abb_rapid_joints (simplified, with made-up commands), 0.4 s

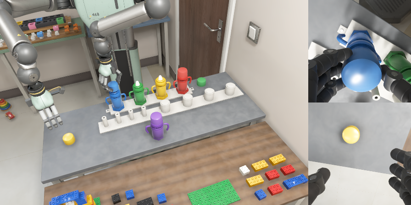R joints 106 29 -121 78 -70 18 108, 619 -239 212, -1 0 -100, 86 50 -1, 85, tips 0 -52 145, 23 51 146, 0 51 147, -23 50 147. L joints 99 9 -109 117 -70 1 147, 375 -4 172, -1 0 -100, -65 76 0, 46, tips 0 35 145, 23 -19 145, 0 -29 146, -23 -21 145. Torso joints 818. Base. Camera 1355 237 933, -73 -2 -68, 4 100 -7
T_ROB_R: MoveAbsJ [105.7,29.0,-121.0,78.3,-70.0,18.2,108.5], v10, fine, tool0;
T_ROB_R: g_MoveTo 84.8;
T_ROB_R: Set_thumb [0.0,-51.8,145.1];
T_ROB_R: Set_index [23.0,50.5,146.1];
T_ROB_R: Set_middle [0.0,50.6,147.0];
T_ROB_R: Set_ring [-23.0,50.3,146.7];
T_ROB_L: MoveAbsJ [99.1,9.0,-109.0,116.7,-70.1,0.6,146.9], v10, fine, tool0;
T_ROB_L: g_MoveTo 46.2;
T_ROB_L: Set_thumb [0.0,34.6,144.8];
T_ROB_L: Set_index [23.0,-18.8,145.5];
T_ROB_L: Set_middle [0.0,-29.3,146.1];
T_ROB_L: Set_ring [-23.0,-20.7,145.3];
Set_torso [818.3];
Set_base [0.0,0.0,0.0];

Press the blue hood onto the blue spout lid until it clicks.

T_ROB_R: g_MoveTo 84.9;
T_ROB_R: Set_thumb [0.0,-52.4,144.9];
T_ROB_R: Set_index [23.0,50.1,145.9];
T_ROB_R: Set_middle [0.0,50.3,147.0];
T_ROB_L: MoveAbsJ [97.7,8.4,-111.3,115.4,-68.1,-1.3,146.1], v50, fine, tool0;
T_ROB_L: g_MoveTo 31.3;
T_ROB_L: Set_thumb [0.0,-11.4,123.9];
T_ROB_L: Set_index [23.0,1.2,137.4];
T_ROB_L: Set_middle [0.0,6.1,131.6];
T_ROB_L: Set_ring [-23.0,5.4,133.8];
